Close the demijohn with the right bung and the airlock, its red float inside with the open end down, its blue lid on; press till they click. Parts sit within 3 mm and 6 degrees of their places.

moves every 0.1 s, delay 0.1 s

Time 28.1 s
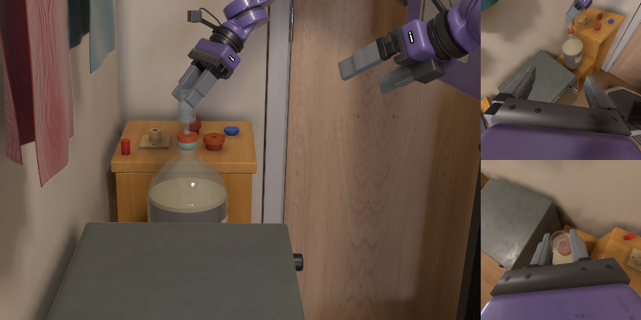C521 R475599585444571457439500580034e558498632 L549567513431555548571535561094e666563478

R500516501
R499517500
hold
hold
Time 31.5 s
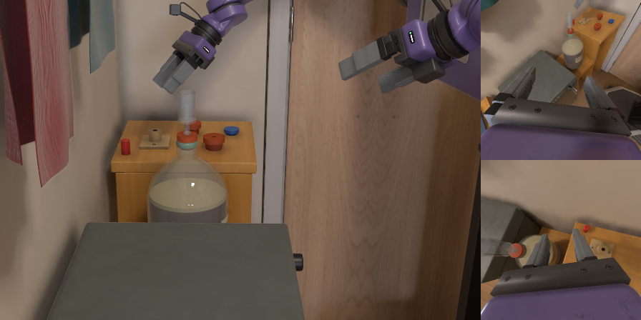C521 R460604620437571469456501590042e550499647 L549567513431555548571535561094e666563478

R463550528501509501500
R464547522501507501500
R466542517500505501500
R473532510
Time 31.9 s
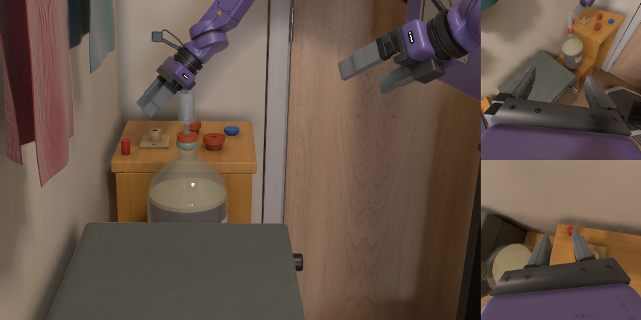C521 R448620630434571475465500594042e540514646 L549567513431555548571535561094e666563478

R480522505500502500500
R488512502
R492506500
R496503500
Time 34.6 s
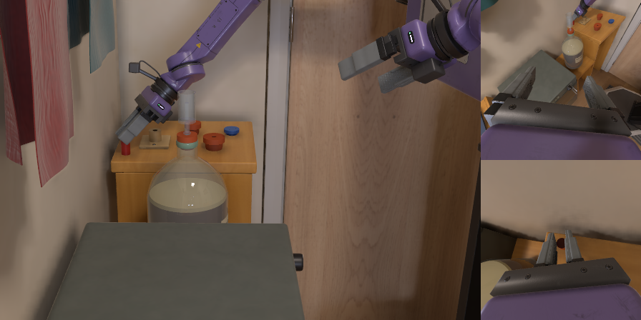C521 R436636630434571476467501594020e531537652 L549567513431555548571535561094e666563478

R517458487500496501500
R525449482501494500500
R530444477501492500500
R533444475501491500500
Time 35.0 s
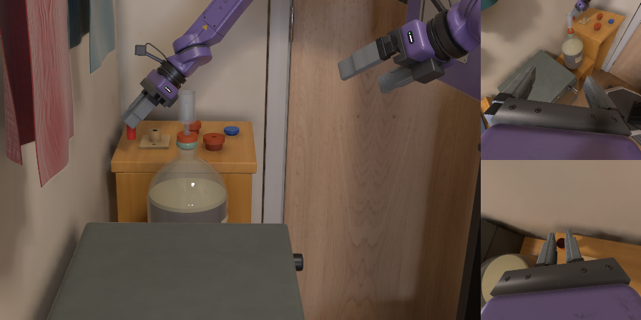C521 R441623626434570474463500593020e534526650 L549567513432555548571535561094e666563478

R535445473500490500500
R537447471500489499500
R538448470500488499500
R540449469500488499500
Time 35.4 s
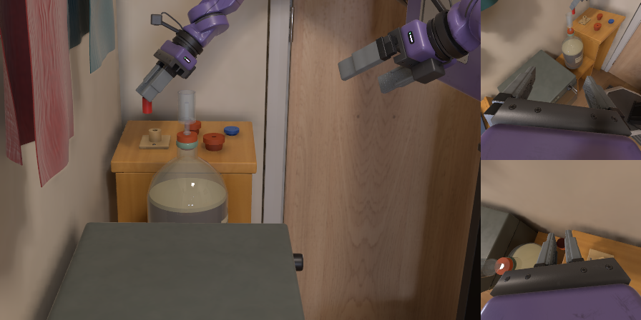C521 R451607618437570468455500589020e543508651 L549567513432555548571535561094e666563478

R542451468499489500500
R543454467499490500500
R543461467500492500500
R540469469500493500500
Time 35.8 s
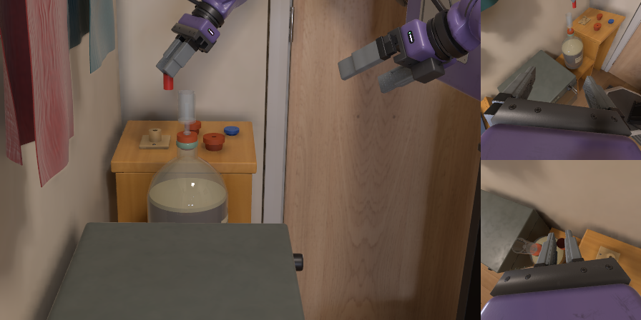C521 R465589606442570460443500582020e551497662 L549567513432555548571535561094e666563478

R532481475
R523490482
R514497489
R509499493
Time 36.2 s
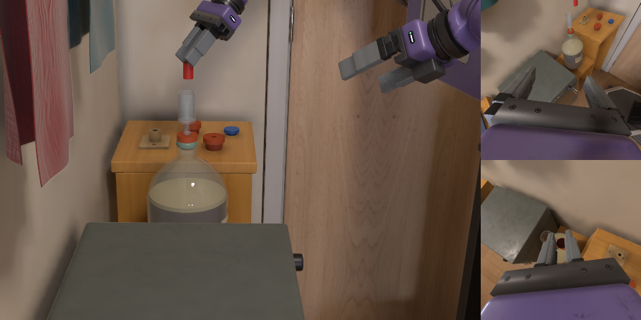C521 R476582598444570457439500580020e559490661 L549567513431555548571535561094e666563478

R505500496
R503500498
hold
hold
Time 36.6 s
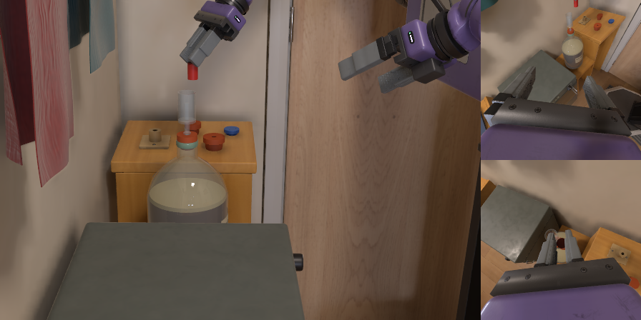C521 R477582597444570457439500579020e561489657 L549567513431555548571535561094e666563478

hold
R497502483
R494504467
R493506463
R494506472
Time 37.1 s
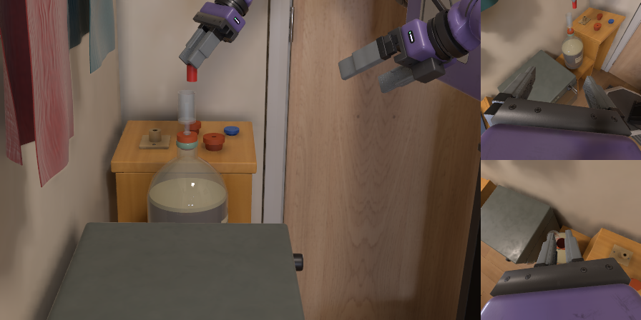C521 R477582595444571457439500579020e560490654 L549567513431555548571535561094e666563478

R497505486500500500500
R499505495
R500507500
R500511500
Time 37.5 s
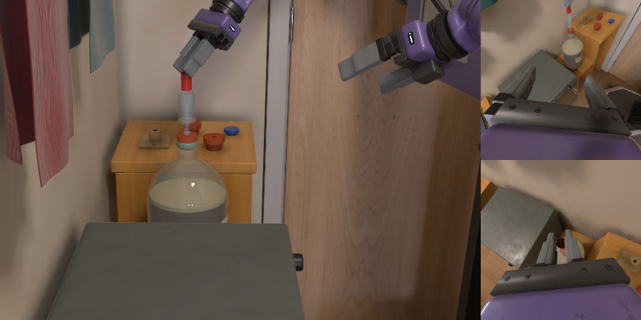C521 R475584585444571457439500579020e558492648 L549567512431555548571535561094e666563478

R500514500
R500515499
R500514500
R500511501
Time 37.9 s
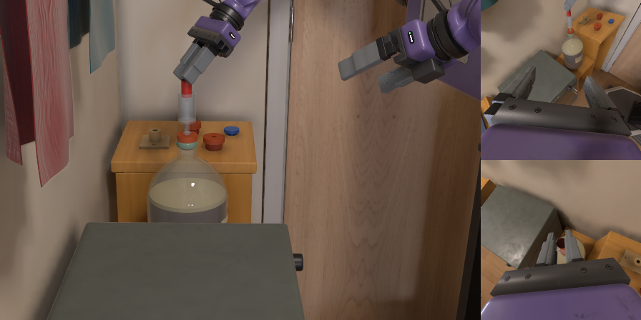C521 R475589585444571457439500579020e559493641 L549567512431555548571535561094e666563478

R500508501
hold
hold
R500501500
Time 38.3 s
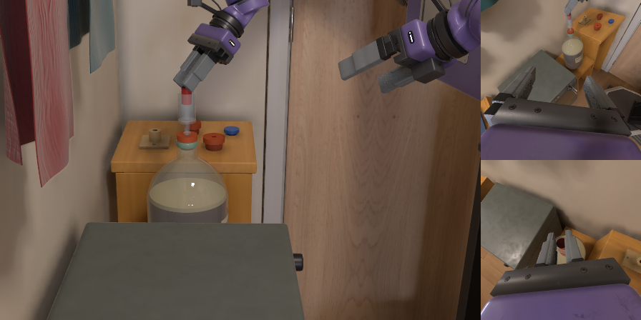C521 R475592586444571457439500579020e560494636 L549567513431555548571535561094e666563478

hold
hold
hold
R500500500500500500520
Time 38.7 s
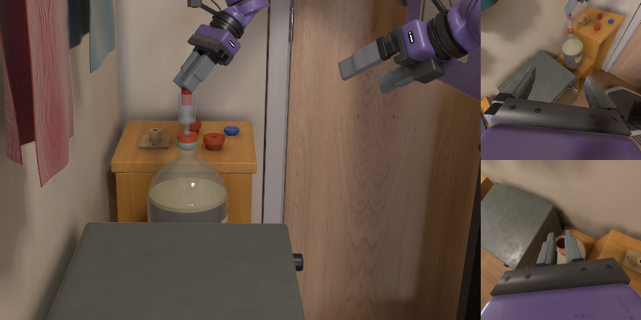C521 R475592585444571457439500579020e560495636 L549567513431555548571535561094e666563478

hold
hold
hold
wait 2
R504496510
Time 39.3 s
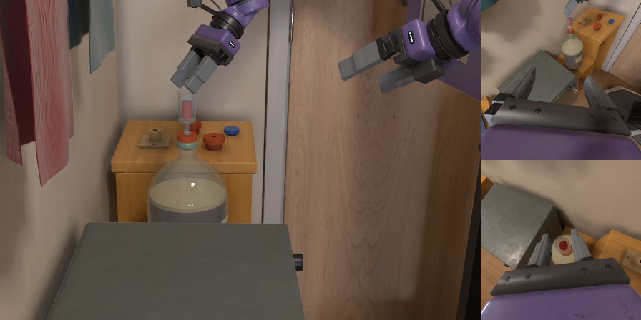C521 R475592585444571457439500579040e560495636 L549567513431555548571535561094e666563478

R508494522500501500506e511489505
R513499539500502500500e517487501
R517508551500504499505e518490495
R519518559501505499500
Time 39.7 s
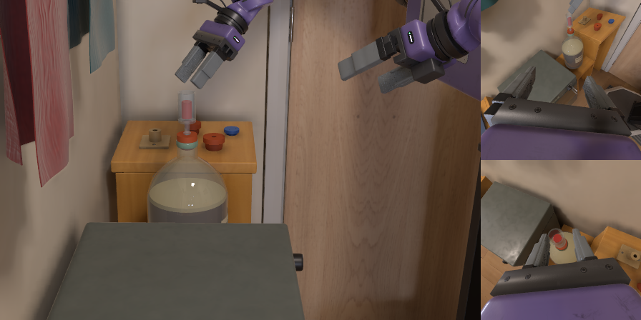C521 R478591593443571458440500580051e562492637 L549567513432555548571535561094e666563478

R518523561501506499505e506498496
R518528561501507499500
R518529561501507499500
R518531561501508499500
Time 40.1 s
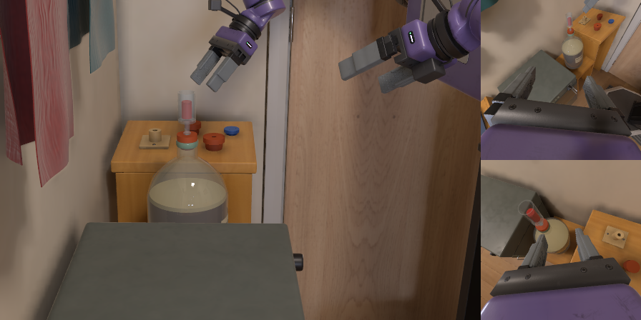C521 R484599613441572462446500584056e566491635 L549567512431555548571535561094e666563478

R518532560501508499500
R518533559501508499500
R518533559501508498503
R517534559501508498500
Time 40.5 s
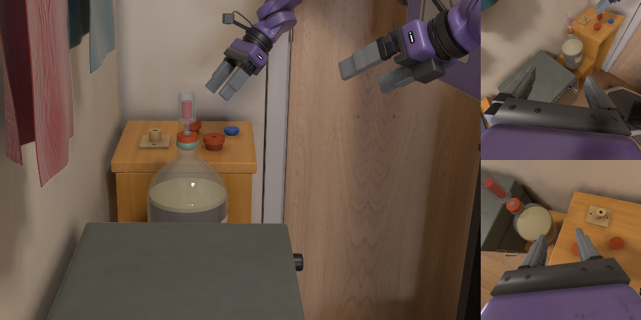C521 R491609632439573468453500588056e561494636 L549567513431555548571535561094e666563478

R516534559501508499500e469521517
R516536558501507499500e467526520
R516535557501506499500e467528524
R514534552501505499500
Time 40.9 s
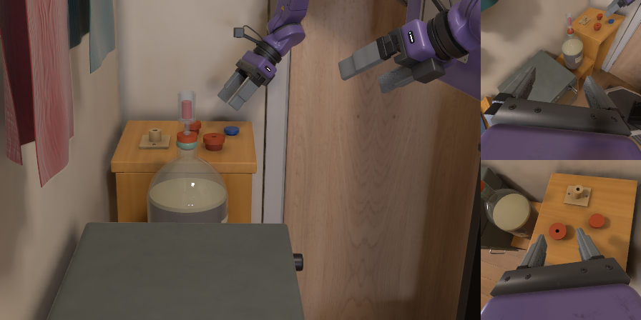C521 R496619649438574473460500592059e551500642 L549567513431555548571535561094e666563478

R512531546501504499500
R508524535
R505517524
R502510514
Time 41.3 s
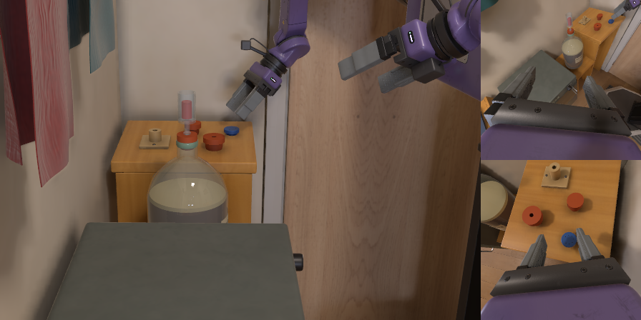C521 R501631666438574476465500594059e542509652 L549567513431555548571535561094e666563478

R500506507
R500504504
hold
hold
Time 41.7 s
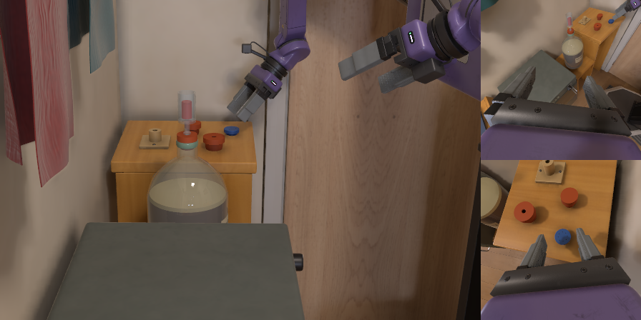C521 R501633669438575477465500594059e539512655 L549567513431555548571535561094e666563478

hold
R500500500
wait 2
R494508498500500500497
R489515495499500500490e492515497
R487520494
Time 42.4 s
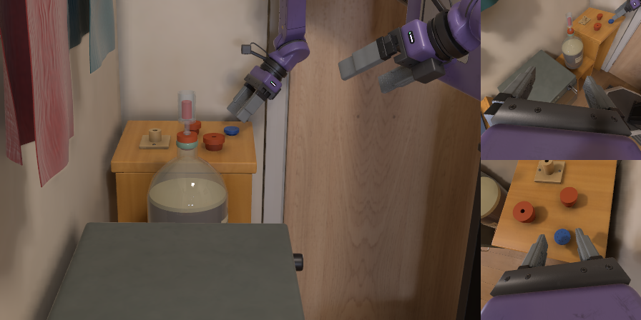C521 R501634669438575477465500594049e539513655 L549567513431555548571535561094e666563478

R489520496
R493516498
R496511499
R499506499
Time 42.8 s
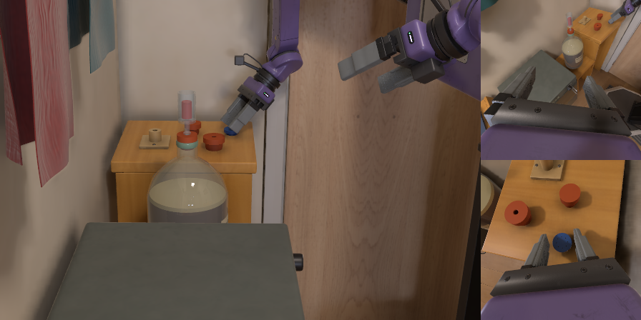C521 R497640668438574476465501594049e536519655 L549567513432555548571535561094e666563478

R500503500
hold
R500500500501500501460
R500499500500500501460
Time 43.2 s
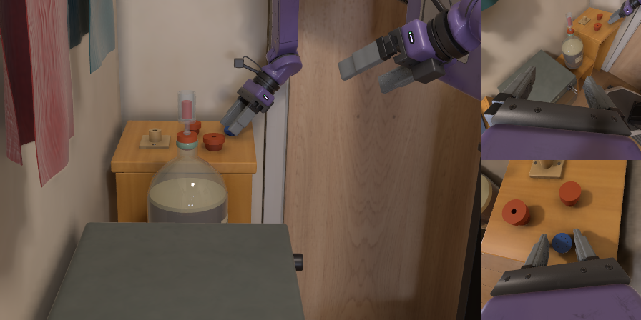C521 R497641667438574476465501594048e535521655 L549567513431555548571535561094e666563478

R500499500500500500462
hold
hold
R500500500
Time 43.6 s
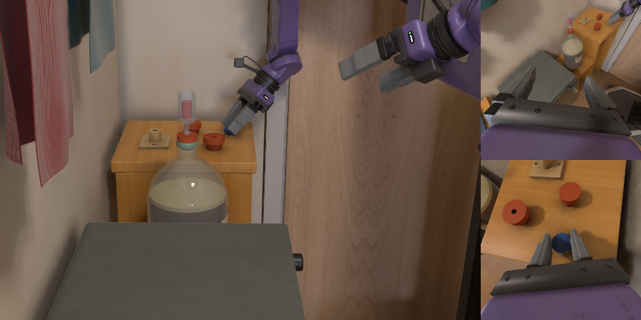C521 R497641667437574476465500594037e535520655 L549567513431555548571535561094e666563478

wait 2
R499488494
R497475486500499500500
R494460473500498500500e523463477
R492453462500496500500e530458471
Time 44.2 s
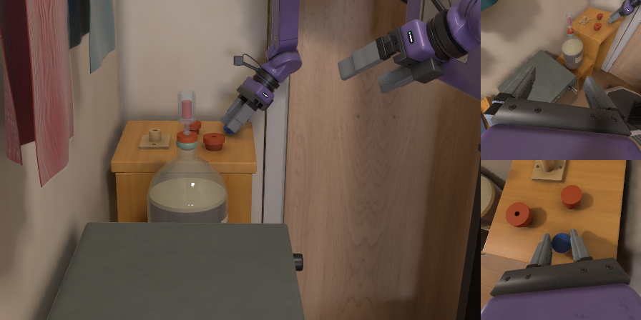C521 R496638666437574476465501594037e537517654 L549567513432555548571535561094e666563478

R491449454500494500500
R490449450500493500500
R489450449500492500500
R488452448500491500500
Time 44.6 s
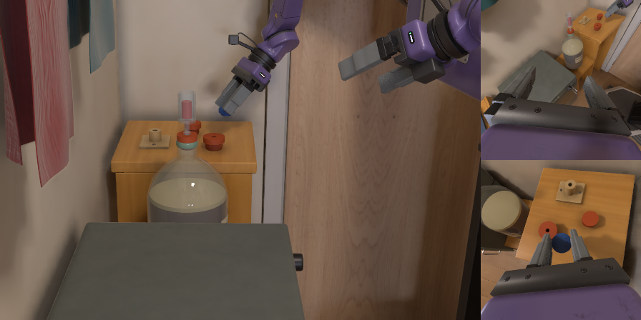C521 R493622652439574473460500592037e547503644 L549567512431555548571535561094e666563478

R488453447500491500500e538471487
R488455445500491500500
R488457443500491500500
R488459441499491500500
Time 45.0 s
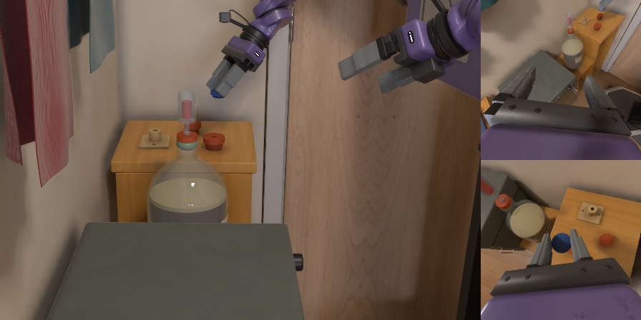C521 R489607635442575468451500587037e560493639 L549567513431555548571535561094e666563478

R487461441499492500500e519487505
R487464440499493500500e512491506
R487470441500494501500e506496502
R488477444500495501500e500500500
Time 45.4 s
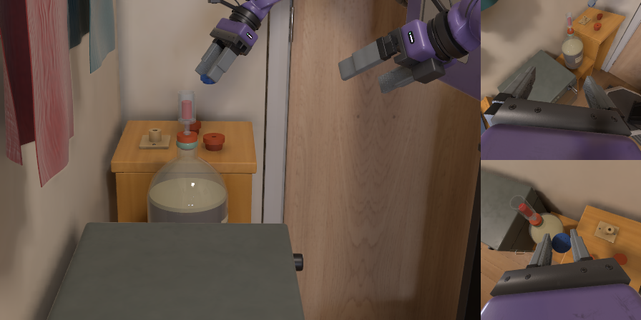C521 R484594616445575462443500582037e567488640 L549567513431555548571535561094e666563478

R490485455e497503495
R492492467e497505493
R495497480e497504493
R497500488e498504494
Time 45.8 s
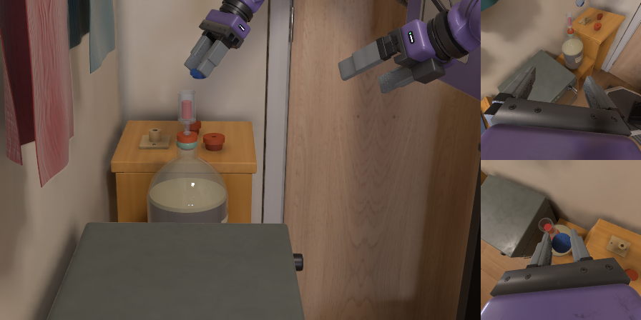C521 R480588599446574460440500580037e567488639 L549567512431555548571535561094e666563478

hold
R500500497500499500500
hold
R500500499
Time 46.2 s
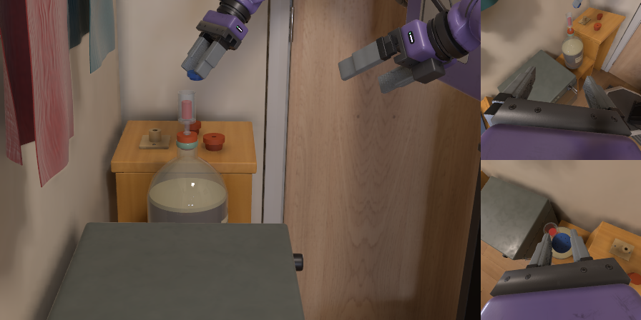C521 R479588596446574460440500580037e567489638 L549567513431555548571535561094e666563478

hold
hold
R493502484
R488504469e491513484
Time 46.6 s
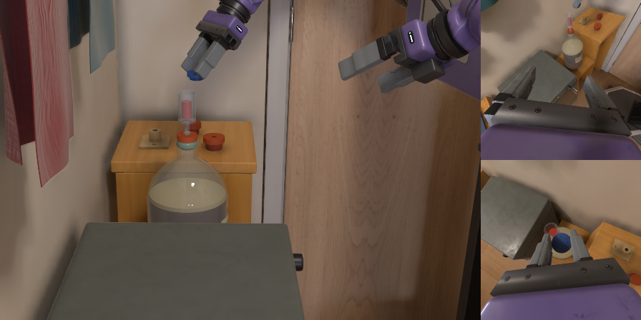C521 R479588596447574459439500579037e567489638 L549567513431555548571535561094e666563478

R487506465e489515483
R490506473e490511490
R494505487e491506499
R498504495e491503505
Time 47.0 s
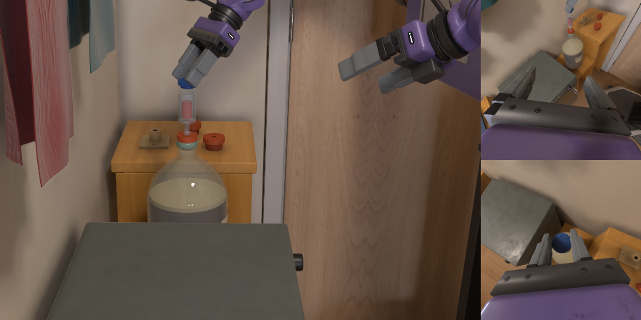C521 R475590586447574459439500579037e564493633 L549567512431555548571535561094e666563478

R499506500e490503510
R500508501e489503511
R500508500e491503508
Re495501505
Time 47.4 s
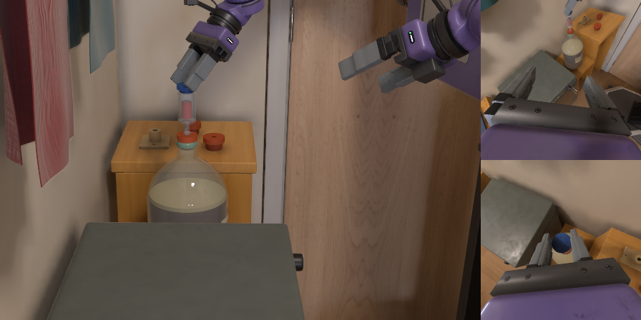C521 R475591586447574459439500579037e560495635 L549567513431555548571535561094e666563478

Re498501502
Re499501500
Re501500500
Re501500500
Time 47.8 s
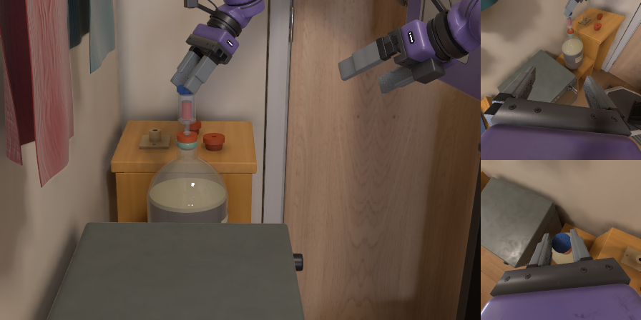C521 R475593585447574459439500579037e559495636 L549567513431555548571535561094e666563478

Re500500500
Re500500500
Re500499500
R500503500
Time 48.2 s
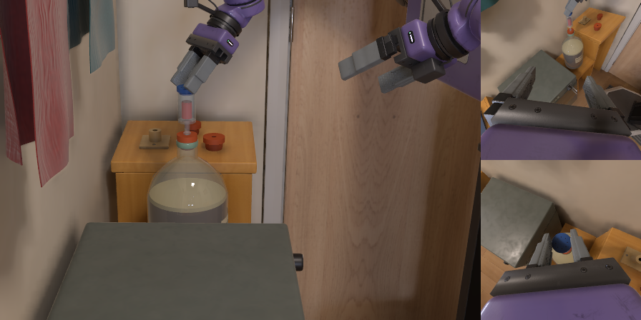C521 R475592585447574459439500579037e559495636 L549567513431555548571535561094e666563478

R500506500501500499500
R500510500
R500512500501500498500
R500514500
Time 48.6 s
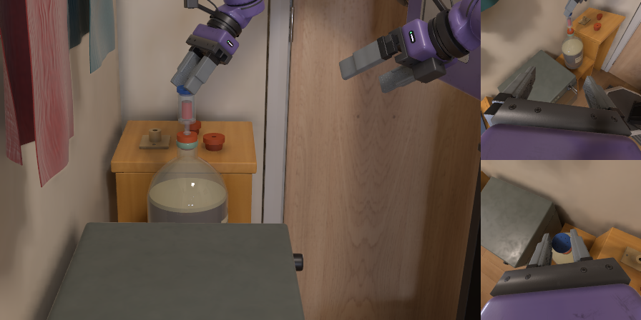C521 R475593585447574459439500579037e559495636 L550567513431555548571535561094e666563478

R499515500
hold
R499514500502500498500
hold
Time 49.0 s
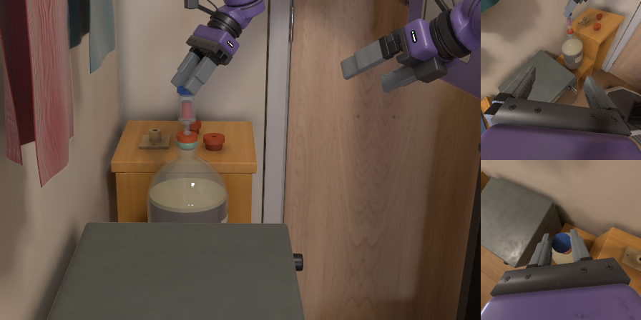C521 R475593585447574459439500579037e558496636 L550567513431555548571536561094e666563478

hold
hold
hold
R499508500501500498500
R500503500500500499500
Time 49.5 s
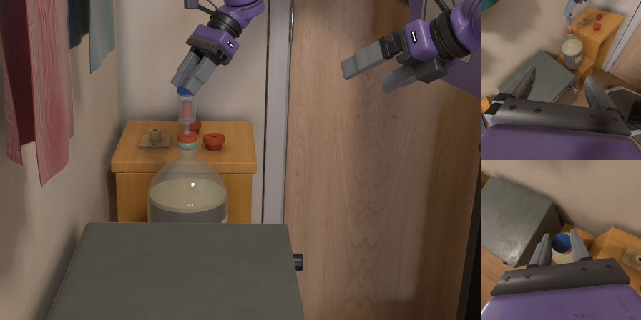C521 R475593585447574460439500579037e559496635 L550567513431555548571536561094e666563478

R499500500
R500499500
R500498500500500500500
hold
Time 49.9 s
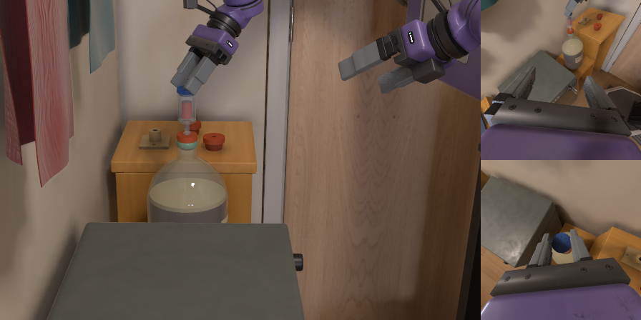C521 R475593585447575459439500579037e560495635 L549567513431555548571535561094e666563478

hold
hold
R500500500
hold
hold
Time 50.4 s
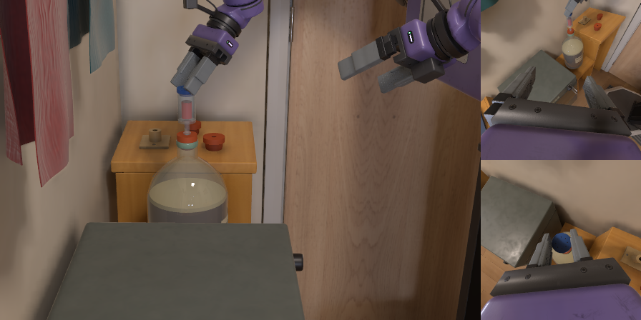C521 R475593585447575460439500579037e560495635 L549567513431555548571535561094e666563478

hold
R500500500500500500519
hold
hold
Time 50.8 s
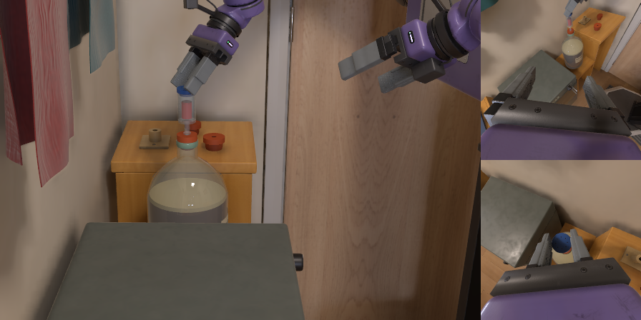C521 R475593585447575460439500580037e559495636 L549567513431555548571535561094e666563478

hold
R501499501
R503492503
R508482506500500500523
R517472514
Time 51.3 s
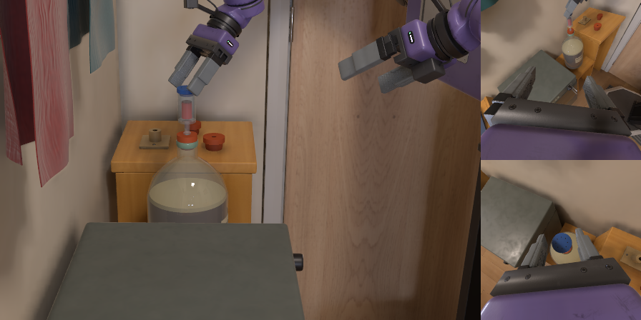C521 R475592585447575460439500580056e560495635 L549567513431555548571535561094e666563478

R527467521500500500507
R531471525
R530479524
R523487519e521485516
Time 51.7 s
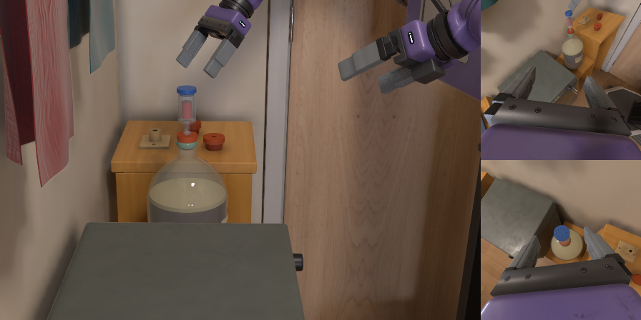C521 R481584590447574460439500580086e570487638 L549567512432555548571535561094e666563478

R516493513e515491511
R509497507e510495506
R506499504e505497503
R504499503e503498502
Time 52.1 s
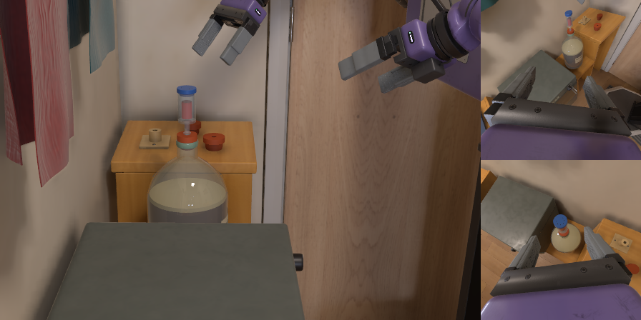C521 R489579596447574459439500580086e576483643 L549567513431555548571535561094e666563478

Re502498501
hold
hold
R500500500
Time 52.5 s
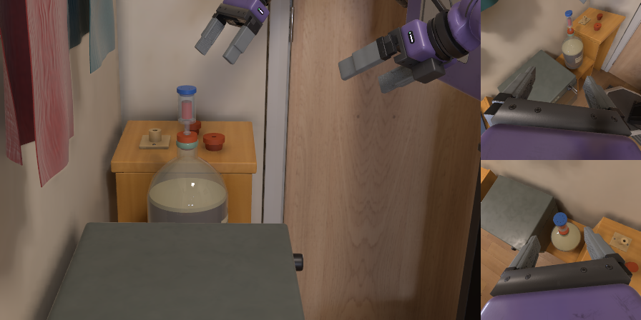C521 R490579597447574460439500580086e577482643 L549567513431555548571535561094e666563478

hold
hold
hold
hold
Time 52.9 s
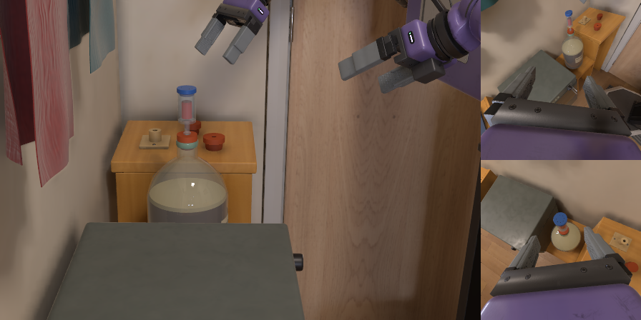C521 R490579597447575460439500579086e577482643 L549567513431555548571535561094e666563478

hold
hold
hold
hold
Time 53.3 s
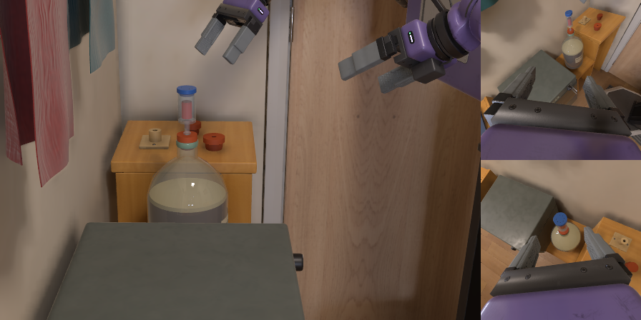C521 R490579597447575460439500579086e577482643 L549567513431555548571535561094e666563478

done
